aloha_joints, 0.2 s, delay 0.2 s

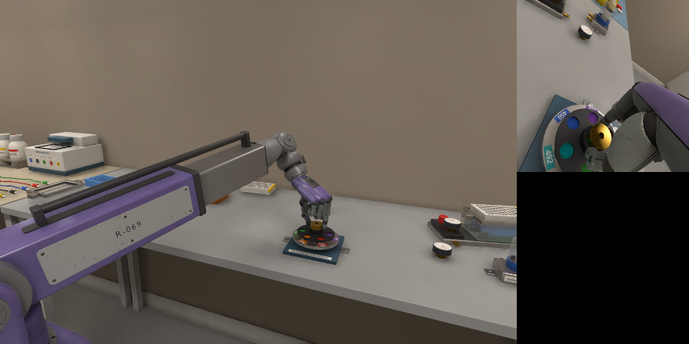R joints 20 99 185 -37 -94 80, 655 -335 68, 0 0 -100, -25 -97 0, 13, tips 15 25 121, 15 73 123, 7 32 70, -8 29 65, -18 31 56. Torso joints 516. Base. Camera -132 -501 431, 88 38 -27, 40 -92 0
[0.349, 1.727, 0.185, -0.641, -1.639, 1.401, 0.14, 0.015, 0.025, 0.121, 0.015, 0.073, 0.123, 0.007, 0.032, 0.070, -0.008, 0.029, 0.065, -0.018, 0.031, 0.056, 0.516, 0.000, 0.000, 0.000]

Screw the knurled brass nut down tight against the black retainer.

[0.450, 1.745, 0.114, -0.304, -1.175, 0.513, 0.22, 0.016, 0.020, 0.122, 0.015, 0.076, 0.123, 0.006, 0.034, 0.080, -0.008, 0.031, 0.075, -0.018, 0.031, 0.066, 0.516, 0.000, 0.000, 0.000]
